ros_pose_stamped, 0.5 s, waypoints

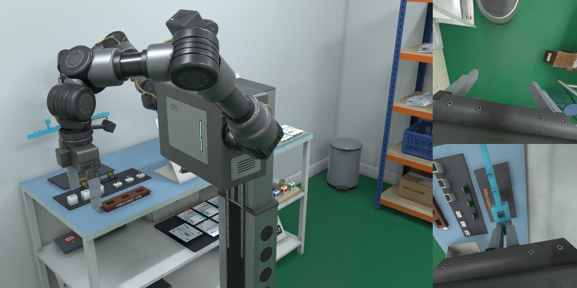R 187 -804 1049, 0 0 -100, 17 -99 0, 7. L 546 204 1232, 0 0 -100, 0 100 0, 110. Base. Camera 855 1091 1703, -56 -74 -38, -79 61 -2
right_pose: {position: {x: 0.1871, y: -0.8042, z: 1.0494}, orientation: {x: 0.996, y: 0.086, z: -0.002, w: 0.002}}
right_gripper: {position: 0.0073}
left_pose: {position: {x: 0.5461, y: 0.2036, z: 1.2319}, orientation: {x: 0.000, y: -1.000, z: 0.000, w: 0.000}}
left_gripper: {position: 0.1100}
base: {forward: 0.0000, left: 0.0000, turn_left: 0.000}

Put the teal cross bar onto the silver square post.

right_pose: {position: {x: 0.1874, y: -0.8064, z: 1.0390}, orientation: {x: 0.996, y: 0.086, z: -0.001, w: 0.002}}
right_gripper: {position: 0.0000}
left_pose: {position: {x: 0.5460, y: 0.2039, z: 1.2319}, orientation: {x: 0.000, y: -1.000, z: 0.000, w: 0.000}}
base: {forward: 0.0001, left: 0.0000, turn_left: 0.000}
